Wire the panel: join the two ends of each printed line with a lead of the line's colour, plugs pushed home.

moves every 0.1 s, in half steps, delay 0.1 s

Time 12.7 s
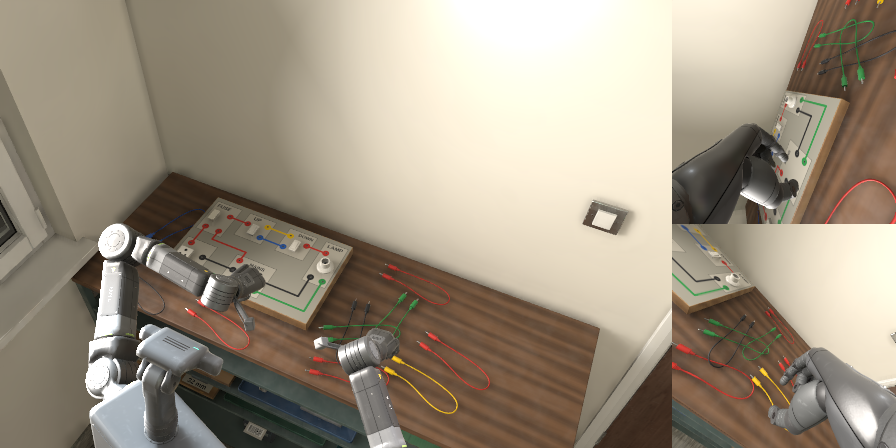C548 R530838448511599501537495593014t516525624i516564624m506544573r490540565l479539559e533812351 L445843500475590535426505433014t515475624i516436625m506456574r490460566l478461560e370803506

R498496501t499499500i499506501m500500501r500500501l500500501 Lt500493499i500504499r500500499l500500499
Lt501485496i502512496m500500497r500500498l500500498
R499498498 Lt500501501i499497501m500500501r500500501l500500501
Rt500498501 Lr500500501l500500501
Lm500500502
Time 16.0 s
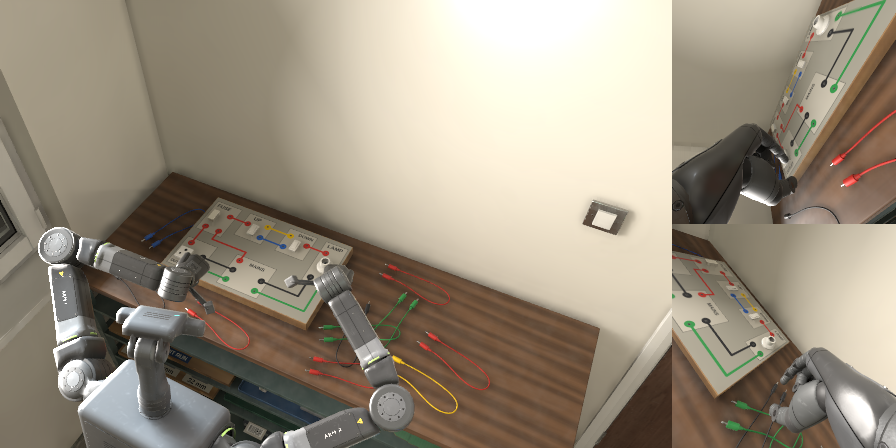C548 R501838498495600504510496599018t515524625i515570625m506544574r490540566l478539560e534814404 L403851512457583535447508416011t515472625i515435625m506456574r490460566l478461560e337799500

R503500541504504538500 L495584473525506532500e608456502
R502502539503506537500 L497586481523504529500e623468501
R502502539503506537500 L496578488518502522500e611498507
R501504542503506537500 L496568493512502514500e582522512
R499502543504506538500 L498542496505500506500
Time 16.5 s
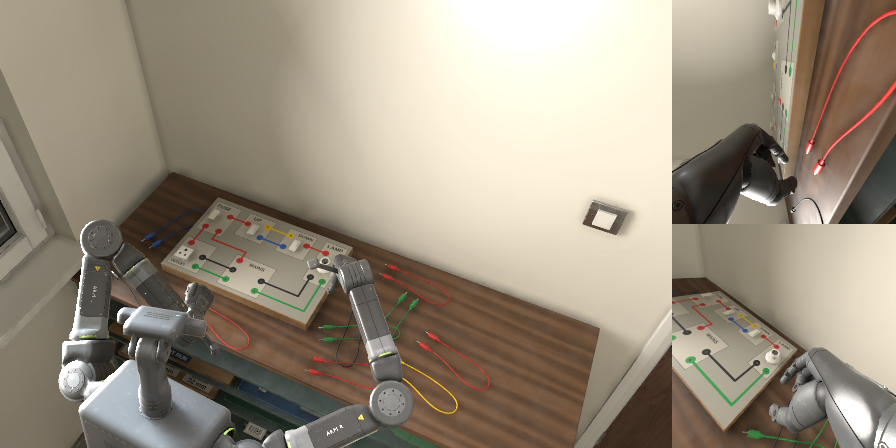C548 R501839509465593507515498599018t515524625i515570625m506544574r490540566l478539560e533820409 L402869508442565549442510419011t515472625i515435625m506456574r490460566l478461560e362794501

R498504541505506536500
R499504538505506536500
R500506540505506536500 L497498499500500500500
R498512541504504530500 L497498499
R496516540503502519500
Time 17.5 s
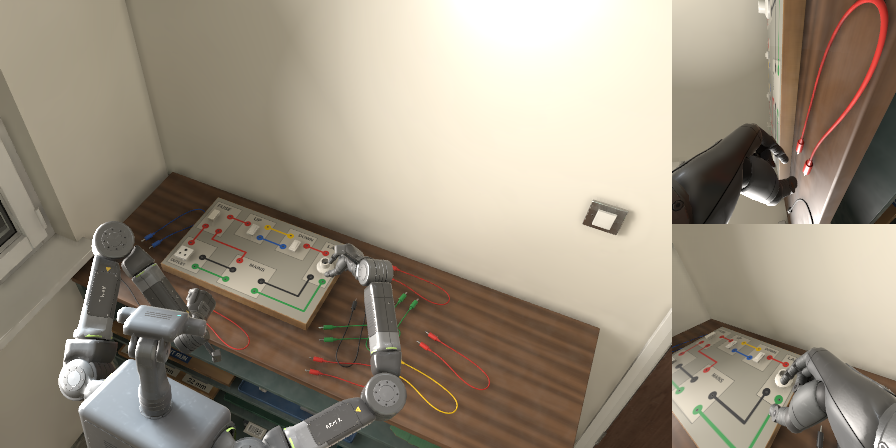C548 R500842522437577513521500598018t515524625i515570625m506544574r490540566l478539560e530829417 L402872508441564550442510419011t515472625i515435625m506456574r490460566l478461560e365796502

hold
hold
L498518501
L498534501
L498542501
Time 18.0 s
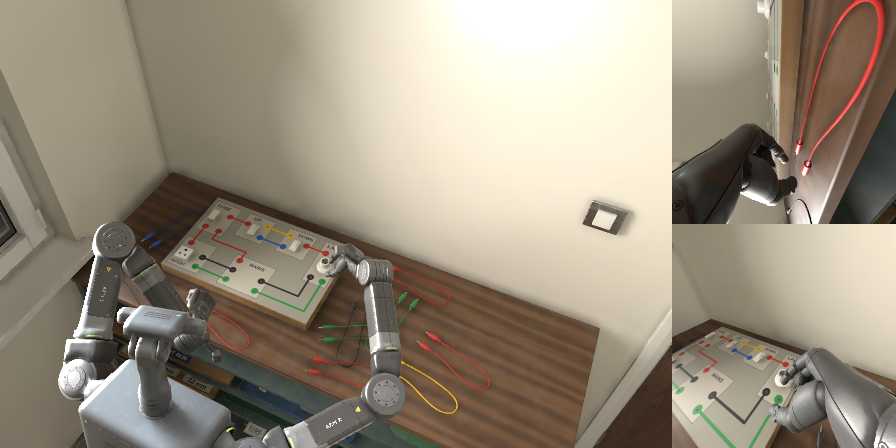C548 R500842522437577513521500598018t515524625i515570625m506544574r490540566l478539560e530829417 L402875508441564550442510419011t515472625i515435625m506456574r490460566l478461560e366798503

L498532501
L500524500
L499518498
L499512498
hold
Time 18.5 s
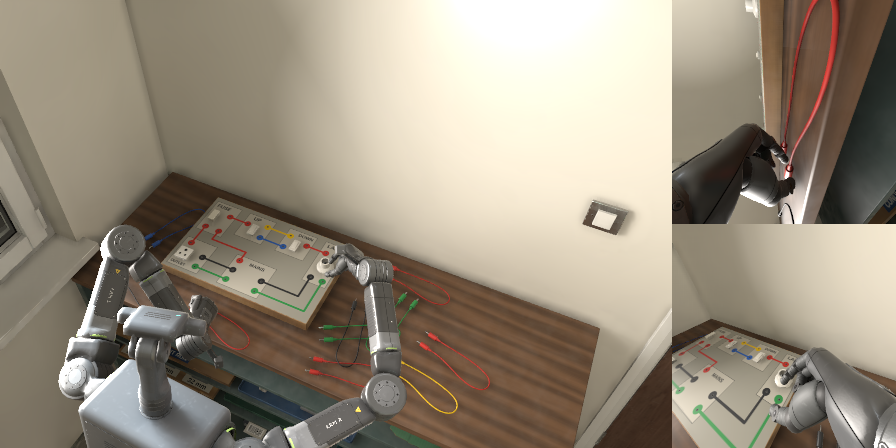C548 R500842522437577513521500598018t515524625i515570625m506544574r490540566l478539560e530829417 L402880508441564550442510419011t510471624i515435625m506456574r490460566l478461560e369803505

L495504503499498498500t506502500
L494504501t507502500
Lt508502501i500499500
Lt509501501
L496504500t506497501i500505500
Lt505496501i500505500
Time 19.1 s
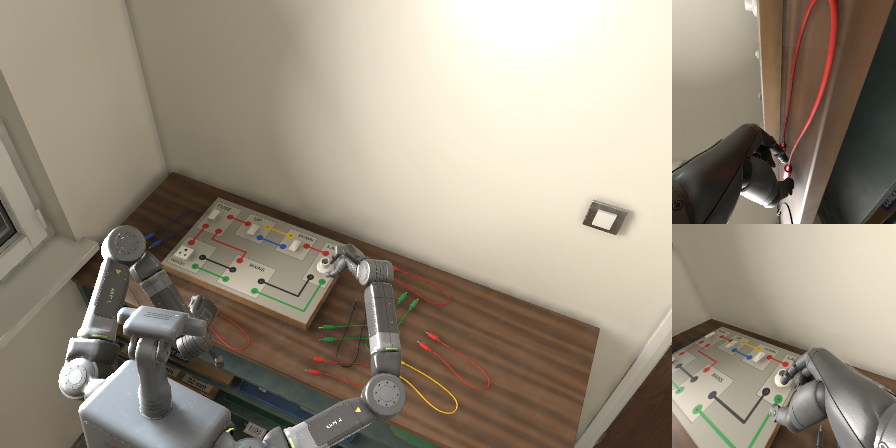C548 R501842522437577513521500598018t515524625i515570625m506544574r490540566l478539560e530829417 L402880508441564549443510418011t510471624i515435626m506456574r490460566l478461560e369803505

Li501505500
Lt505494500i501507499
Lt505493500
Lt505493500i501508500
Lt505494500
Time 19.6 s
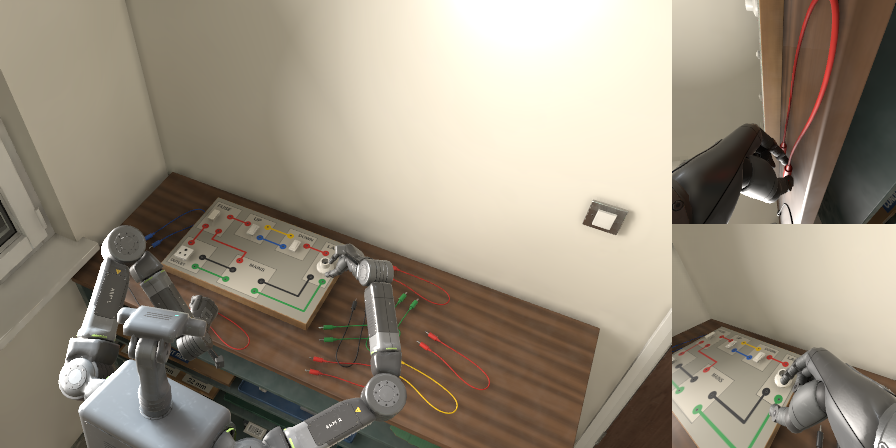C548 R501842522437577513521500598018t515524625i515570625m506544574r490540566l478539560e530829417 L402880509441564550443511419004t511466625i515439626m506456574r490460566l478461560e369803505

Lt504493500i501509499
Lt504494498i501510497
Lt505484494i503520492m500500498r500500498l501500498
Lt507474489i506530486m500500497r500500497
L495506498498500501500t506472488i506533484m500500497r500500497l501499497
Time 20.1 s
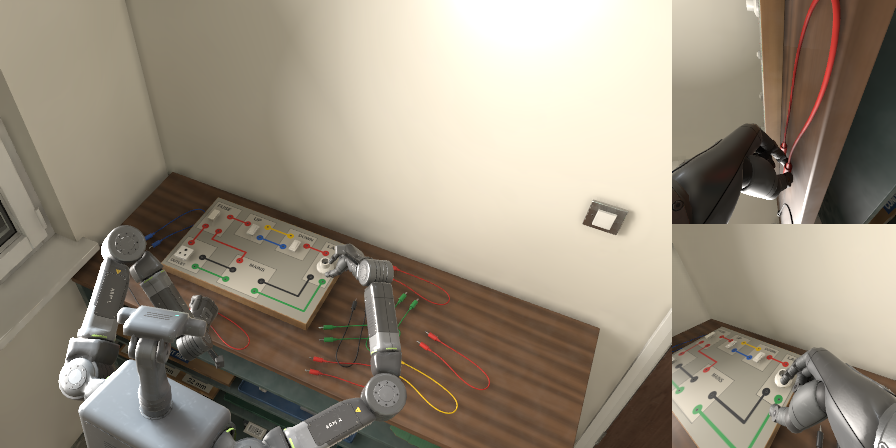C548 R501842523437577513521500598018t515524625i515570625m506544574r490540566l478539560e530829417 L402880509441564550443512419000t512462624i515441627m506456572r490460564l479461558e369803505

L494494496m500500497r500500497
L496474497m500500497r500500497l501500498e490474489
L504446496499506503500i506532484m500500497r500500497l500500498
L516420492503518505500t506480492i504524489m500500497r500500497l500500498
L527408487505528511500t506488496i502516494m500500497l500500498
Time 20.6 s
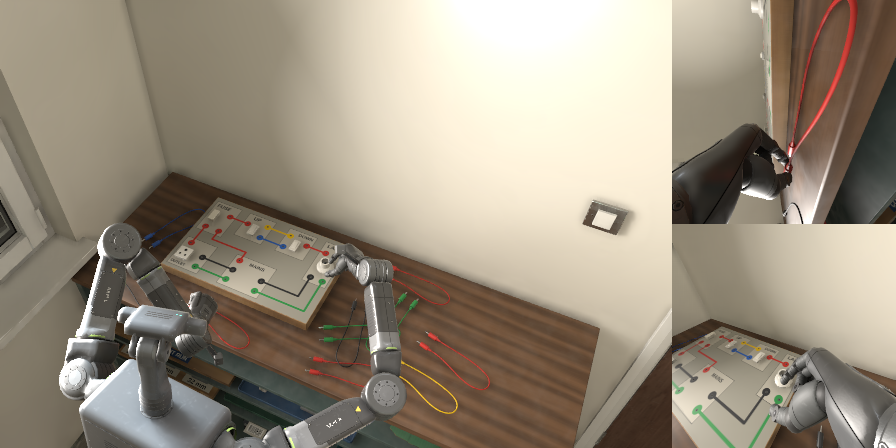C548 R500842523437577513521500598018t515524625i515570625m506544574r490540566l478539560e531829417 L403872508442563553439510421000t510463624i516443626m506456568r490460560l479460555e366796502

L535406485509534513500t507487496m500500497r500499497l500499498
L546410484510538515500t506485495i503514495m500500497l500499498e487436460
L552412483512540514500t504484495m500500497l500499498e488440459
L556416483511540513500e487448460
L558420482513538512500m500499499r499499499l500499499e487456464
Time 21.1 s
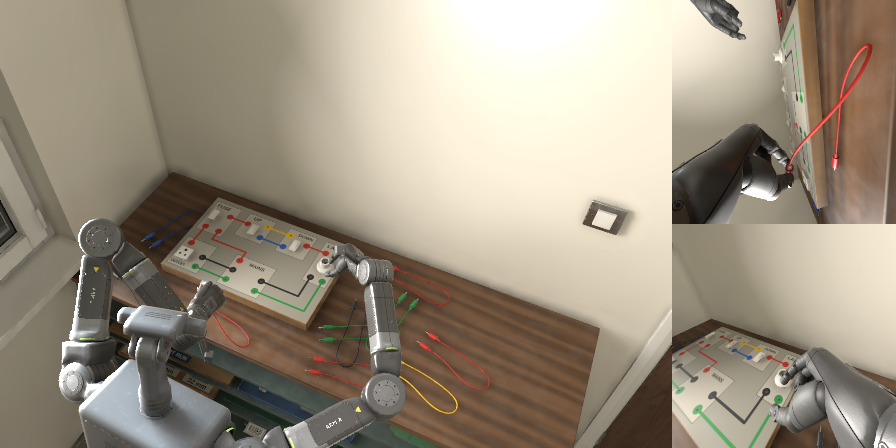C548 R500842522437577513521500598018t515524625i515570625m506544574r490540566l478539560e530829417 L415851505455552573417508444000t512465624i518443626m506456563r490459557l478459552e362781492

L560424481513538509500t504482494i501517493e487464469
L563424482513538509500t505479492i502520491r500498499e486468471
L563426482515538508500t505476491i503523490e483472475
L563428482515538508500t506474489i505525489e482478478
L564430481515540508500t506471488i504528487e482496496
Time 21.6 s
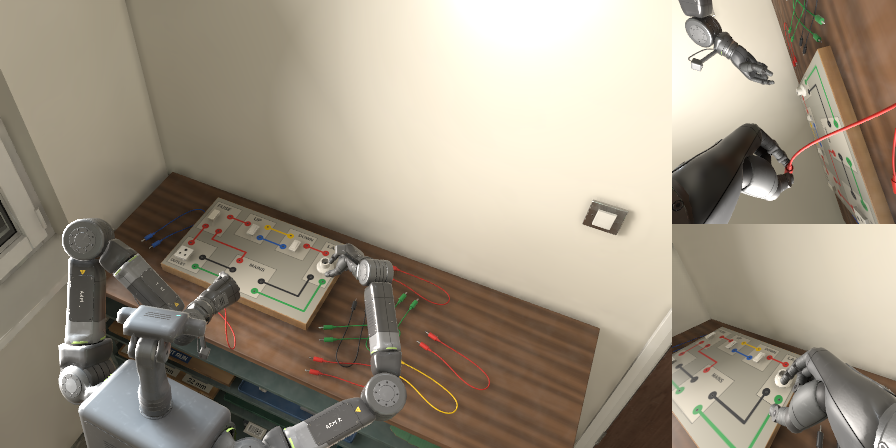C548 R500842522437577513521500598018t515524625i515570625m506544574r490540566l478539560e530829417 L431833502477539589404505473000t512464624i517443626m506455563r490457556l478458551e359774485

L565428483516540505500t507470487i505529486e480510510
L563428484515540504500
L561430483517540503500
L561426483517540503500
L561428483518538500500
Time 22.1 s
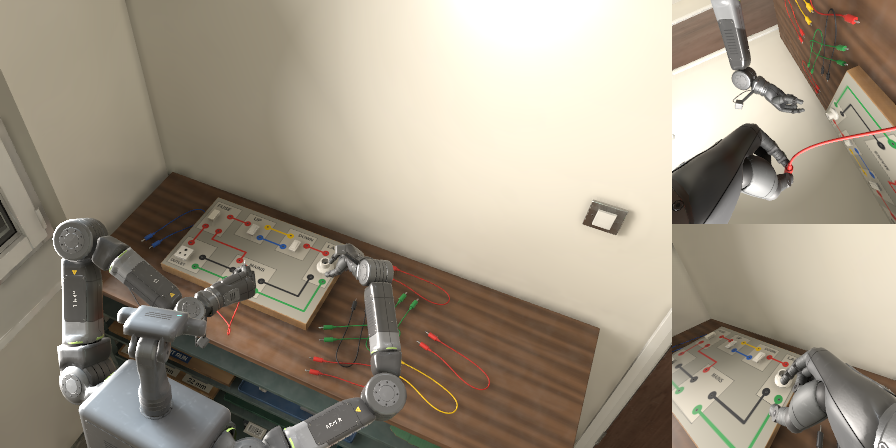C548 R500842523437577513521500598018t515524625i515570625m506544574r490540566l478539560e530829417 L448816498506526596400503506000t512464624i516443626m506455563r490457556l478458551e355774486

R498502483500502500500 L559426484517538498500e481500498
R499512453500508500500 L556424487517540498500e480502501
R500522420500512500500 L554420487517540498500e479504502
R499528395500516500500 L551418486516540496500e481508507
R499536386500518500500 L547418487514532497500e494512510
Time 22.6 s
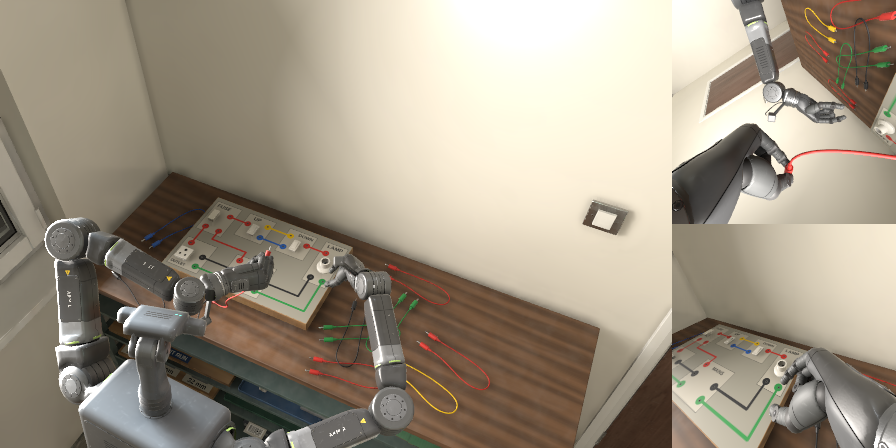C548 R500846510438577518527500596018t515524625i515570625m506544574r490540566l478539560e536830403 L463797494536513592407501536000t512464624i516443626m506455563r490457556l478458551e351774486

R495540384500518500500 L543410492510522497500e508506507
R490546386501518502500 L537412493
R485550389499518503500 L528414493e521490494
R478554399498516501500 L516426492e521494496
R472556413498512501500 L507438496500502500500t506477491i504522491m500500499e512496496
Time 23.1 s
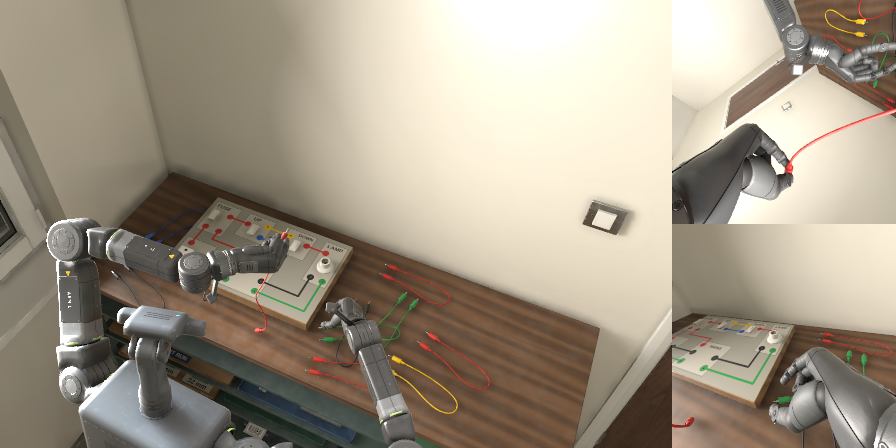C548 R499857484441576528542500591018t515524625i515570625m506544574r490540566l478539560e540833375 L472777492545509589411500545000t512464624i516443626m506455563r490457556l478458551e354774485

R465556439500508500500 Lt506475490i504524489
R461554466500504500500 L496500502t505483494i503516494r499499499
R466542486 L497522499t505485495i502514495
R480524496
R493504499
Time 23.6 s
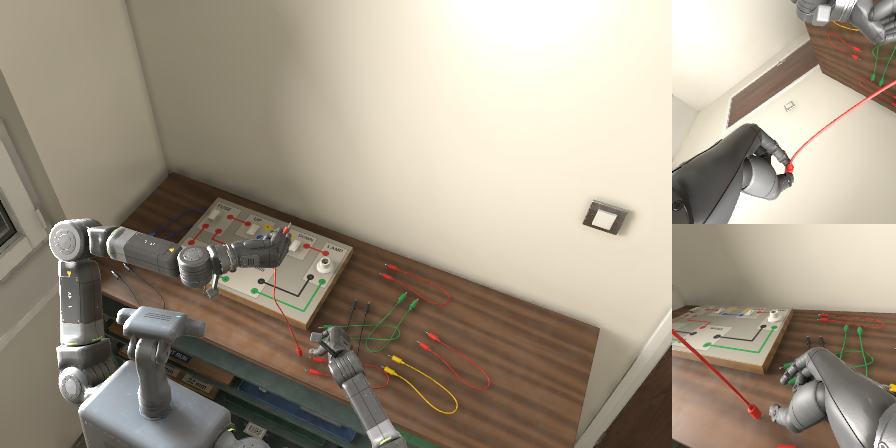C548 R492869476442576530546500589018t515524625i515570625m506544574r490540566l478539560e539836368 L472776492546509588411500546000t513464624i518443627m506455562r490456555l478458551e355774486

hold
hold
hold
L496498500
R496498502 L494498501
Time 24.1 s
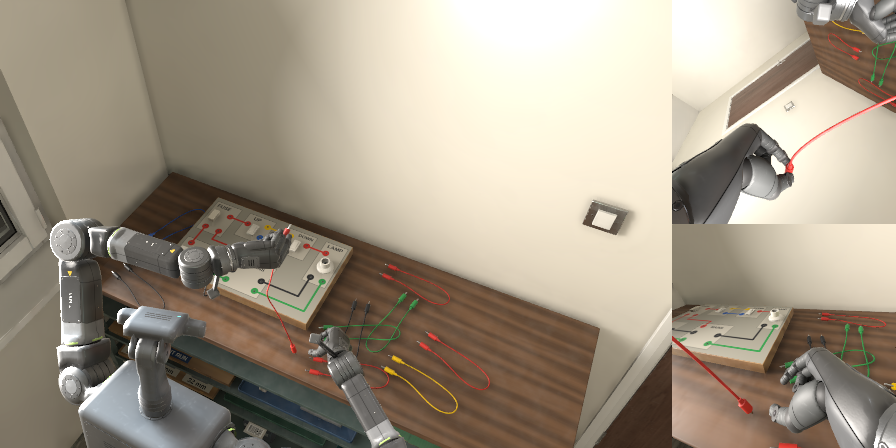C548 R492869476442576529546500589018t515524625i515570625m506544574r490540566l478539560e539836368 L472776492546509588411500546000t513464624i518443627m506455562r490456555l478458551e355774486

hold
hold
hold
hold
hold
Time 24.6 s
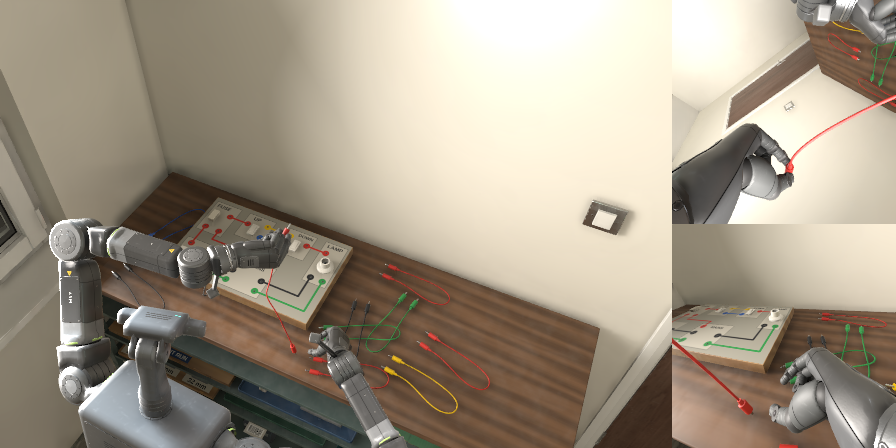C548 R491869476442576529546500589018t515524625i515570625m506544574r490540566l478539560e539836368 L472776492546509588411500546000t513464624i518443627m506455562r490456555l478458551e355774486

hold
hold
hold
R486502498493490490500t500497500i500503500
R474508497488482481500e504488534
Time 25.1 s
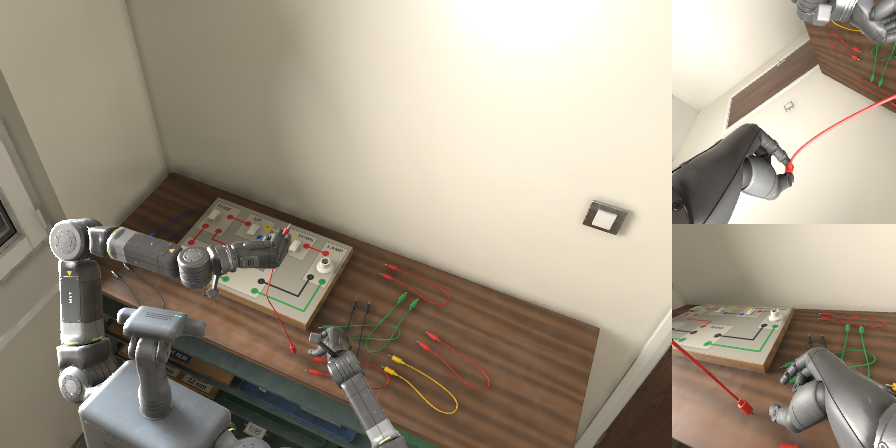C548 R491869476443577528544500590019t515523625i515571625m506544574r490540566l478539560e540836369 L472776492546509588411500546000t513464624i518443627m506455562r490456555l478458551e355774486

R462510501486474476500
R461510502485474474500
R460508505485474474500
R461506506487476475500
R461508506491482482500
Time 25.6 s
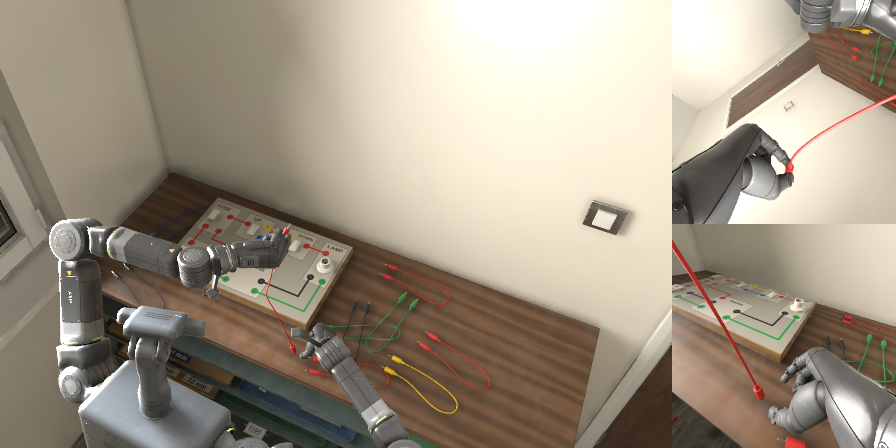C548 R483872476456590507525505597022t515521625i515573625m506544574r490540566l478539560e540833382 L472776492546509588411500546000t513464624i518443627m506455562r490456555l478458551e355774486

R462508505
R475504504
R487500500502500499500
hold
R497498499
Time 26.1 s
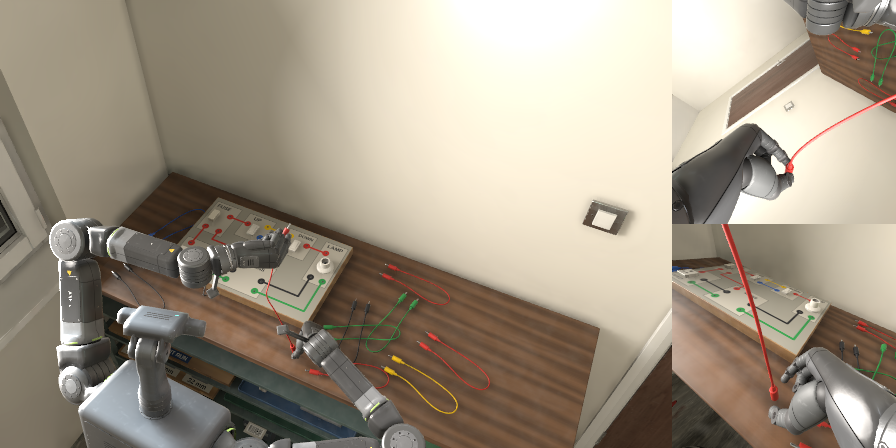C548 R478874477460592504522505598022t515521625i515573625m506544574r490540566l478539560e540833388 L472776492546509588411500546000t513464624i518443627m506455562r490456555l478458551e355774486

Lt505485495
R494500501501500502500t500504500i499496500
R487502502502500504500t501509498i501494499m500500499r500500499l500500499
R485502501504502504500t500503500i500499500m500500501r500500499l501500500
Rt500504500i500496500m500500501r501500500
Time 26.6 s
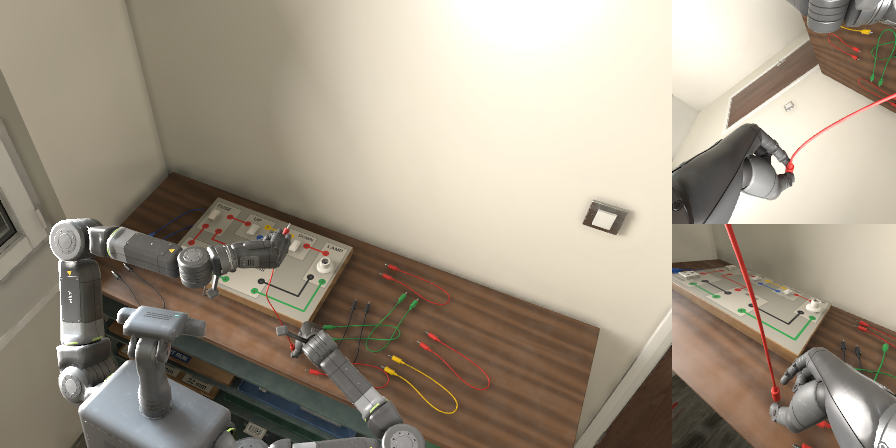C548 R477874478458591505522504597014t515527624i516569625m506544574r490540566l479539559e540834388 L472776492546509588411500546000t514464624i518442627m506455562r490456555l478458551e355774486

Ri499498501r500500501
Rt500503500i500496500
R497498499t500504500i500495500
Rt500504500i500494500
Rt500504500
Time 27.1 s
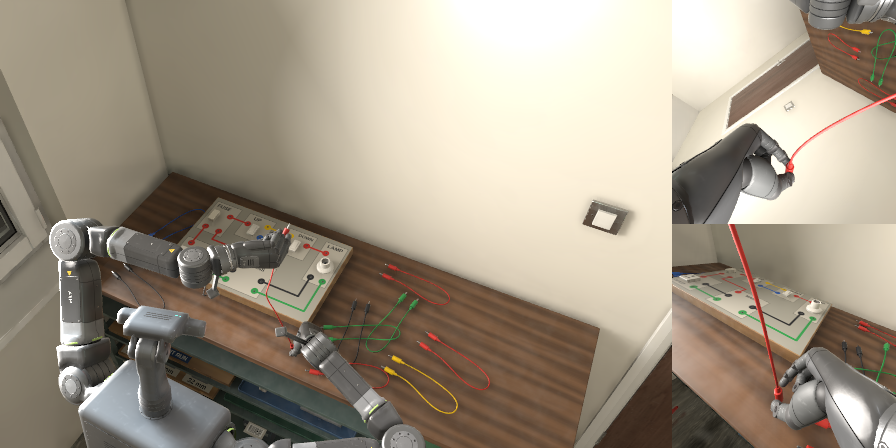C548 R476874478458590506522504597008t515531624i515564626m506543575r490540566l479539560e540834388 L472776492546509588411500546000t514464624i518442627m506455562r490456555l478458551e355774486

Rt500504500i501495500
Rt500504500i501494500
Rt500504500i501494500
Rt500502499i500497499
Rt501513496i502488495m500500498r500500498l500500499
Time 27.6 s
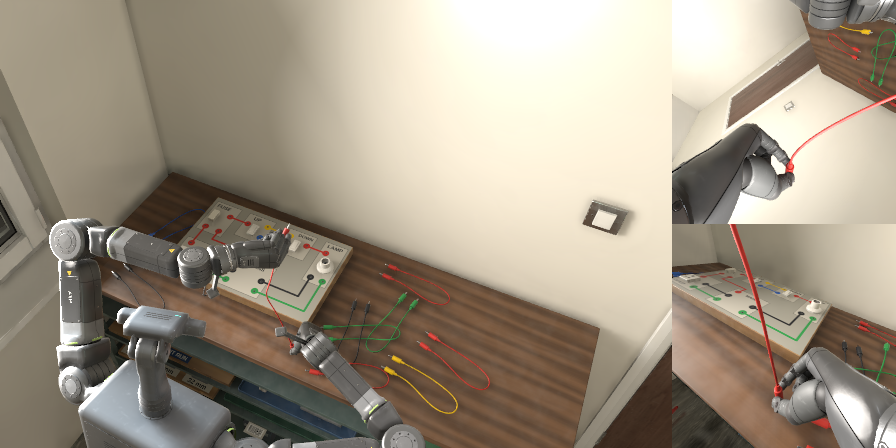C548 R476874478458590506522504597002t515534625i516558626m506543575r490540566l479539560e540834388 L472776492546509588411500546000t514464624i518442627m506455562r490456555l478458551e355774486

Rt502523491i504478490m500500497r500500497l500500497
Rt503528488i505474487m500500497
Rt503527488i505475488m500500497r500500497l501500497
Rt503527488i505474487m500500497r500500497
Rm500500497r500500497l501501498
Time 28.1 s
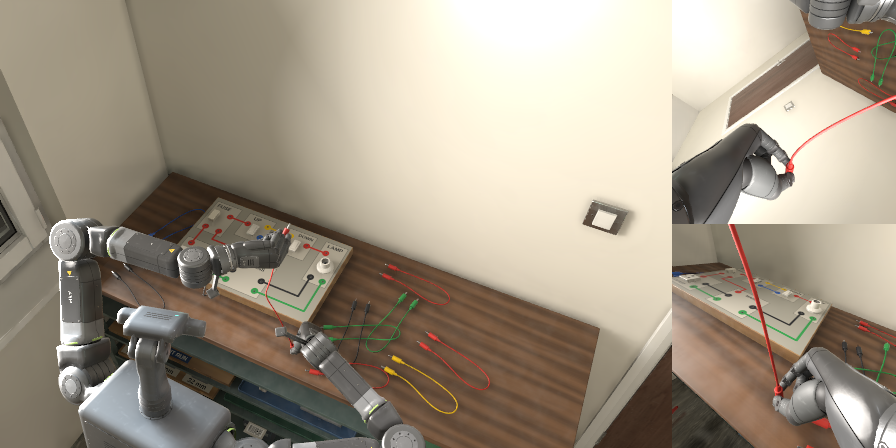C548 R476874478458590506522504597000t515536624i516557625m506544570r490540562l479539556e540834388 L472776492546509588411500546000t514464624i518442627m506455562r490456555l478458551e355774486

Rm500500497r500500497l500500498
hold
Rt505526488m500500497r500501497l500500498
Rt505522491i504477490m500500497l500501498
R497492499t504515495i502484494m500500497r500501497l500501498 L492510502498498501500
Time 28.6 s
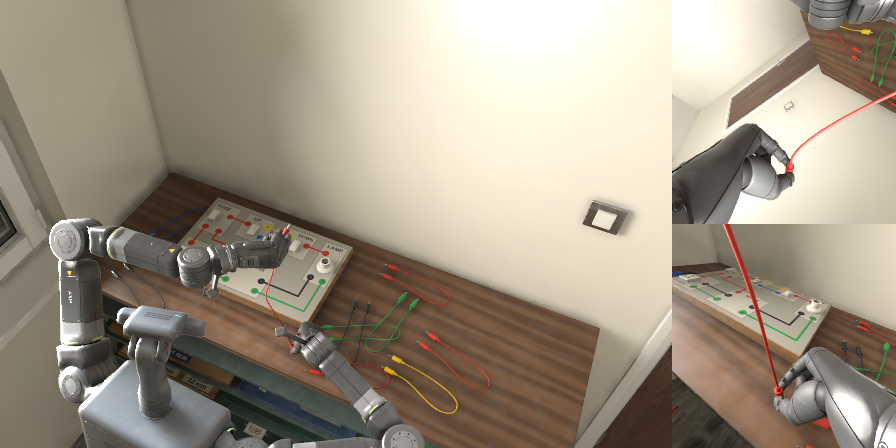C548 R476874478458590506522504597000t514536624i516557625m506544566r490541558l479540553e540834388 L472776492546509588411500546000t514464624i518442627m506455562r490456555l478458551e355774486

R502480499t504511497i502488496m500500497l500501498 L484536508495494503500
R504468498r499501499 L480552514488488504500
R508458498t503512496m500501498l500501499 L481550516481482507500
R508452498 L486538516474476511500t504484495i501517494m500500501e516486487
R512442501500504500500t502513496r500502499 L488532515470474511500t504485495i501515494e521482483
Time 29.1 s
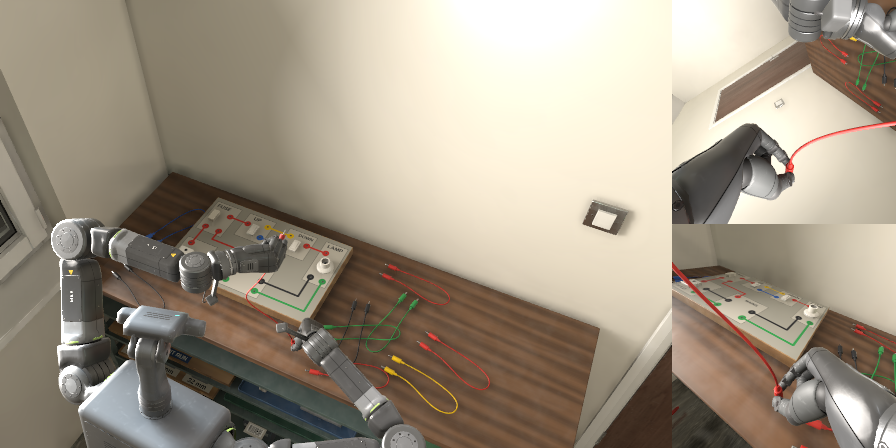C548 R478867478458591506522504597001t516535624i516557625m506545563r490541556l478542551e540832387 L469786496536521591407500536000t514464624i518442627m506455562r490456555l478458551e355775486

R513436504501506502500 L488530517469472509500
R513432509502510504500 L488530520469472509500
R513432513502510504500 L488530524468472507500i501515495
R516432519502510504500e497472508 L488528526467472505500
R516432523502510504500 L488528529468472503500
